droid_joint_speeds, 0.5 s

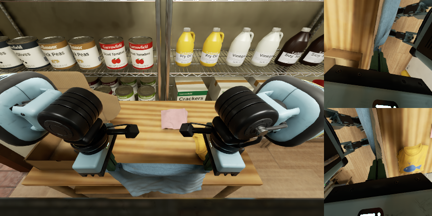R joints 95 40 -78 141 -84 96 12, 249 -131 1075, -4 4 -100, 100 0 -4, 2. L joints 104 44 -88 142 98 -88 9, 248 144 1074, -3 -4 -100, -100 1 3, 2. Torso joints 509. Base. Head 0 44. Camera 106 0 1438, 72 0 -69, 0 -100 0

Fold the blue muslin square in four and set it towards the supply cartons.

[0.00, 0.00, -0.03, -0.13, -0.20, 0.03, -0.16, 1.00, -0.01, 0.00, -0.03, -0.14, -0.19, -0.02, -0.14, 0.97, 0.000, 0.000, 0.000, 0.000, 0.00, 0.00]
